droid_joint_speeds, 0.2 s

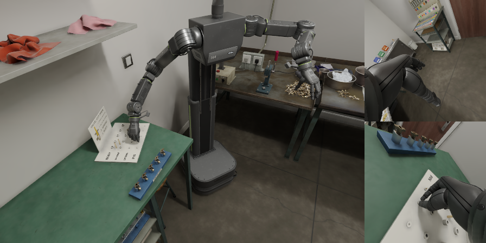R joints -50 21 45 86 71 -31 -32, 118 -585 29, 0 0 -100, 86 -51 0, 0, tips 13 33 104, 14 46 106, 6 36 61, -9 34 54, -18 33 49. L joints 80 60 -87 118 50 -69 64, 523 221 316, 0 0 -100, -100 0 0, 81, tips 13 10 103, 18 -89 104, 3 -90 105, -11 -90 102, -24 -88 86. Torso joints 930. Base. Camera 1047 -675 880, -71 30 -64, 44 90 -6

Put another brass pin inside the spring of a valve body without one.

[-0.04, 0.06, 0.13, 0.31, -0.28, -0.25, 0.39, 1.00, 0.000, 0.000, 0.000, 0.000, 0.000, 0.000, 0.000, 0.000, 0.000, 0.000, 0.000, 0.000, 0.000, 0.000, 0.000, 0.00, 0.00, 0.00, 0.00, 0.00, 0.00, 0.00, 0.00, 0.000, 0.000, 0.000, 0.000, 0.000, 0.000, 0.000, 0.000, 0.000, 0.000, 0.000, 0.000, 0.000, 0.000, 0.000, -0.002, 0.000, 0.000, 0.00]
